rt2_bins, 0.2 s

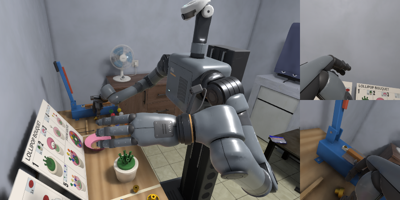R 493 -389 833, 16 3 -99, 24 -97 1, 18, tips 17 22 123, 26 70 125, 6 44 75, -13 40 67. L 442 318 1175, 44 -73 -52, -89 -30 -33, 96, tips 17 13 122, 29 -106 123, 6 -107 125, -18 -107 121. Base. Camera 506 667 1415, -31 -85 -42, -95 32 5

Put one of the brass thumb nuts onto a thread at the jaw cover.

0 128 127 124 128 128 128 206 128 128 128 128 128 128 128 128 128 128 128 128 128 128 128 128 128 128 0 128 128 128 128 128 128 128 128 128 128 128 128 128 128 128
